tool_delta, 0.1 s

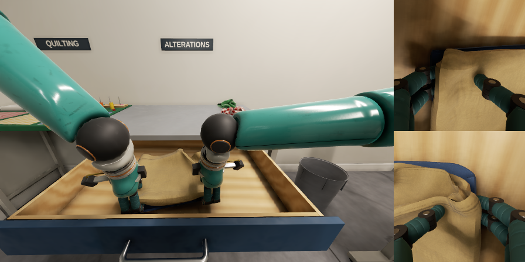R 26 316 303, -7 93 35, 19 36 -91, 38, tips 0 -28 145, 12 27 146, -12 27 146. L -170 316 276, -8 93 35, -20 -36 91, 38, tips 0 28 145, 12 -26 146, -12 -26 147. Base. Head 0 23. Camera 1001, 0 39 92, 100 0 0

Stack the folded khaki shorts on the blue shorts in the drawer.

R500501491500500500508t500496500i500504500m500504500 L500502492t500499500i500500500m500500500 B500500500 E499500
